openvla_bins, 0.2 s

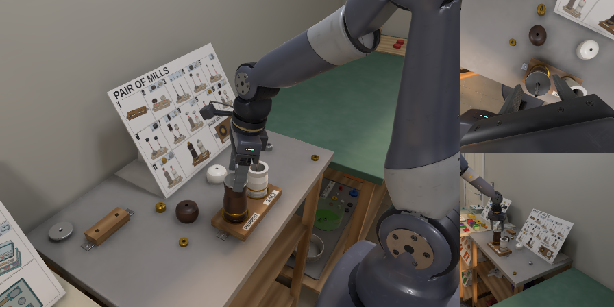R 13 48 807, -17 82 55, -12 -57 81, 65. Base. Camera 648, 1 -82 -58

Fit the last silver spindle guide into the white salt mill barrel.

113 118 119 127 124 127 150 128 128 128
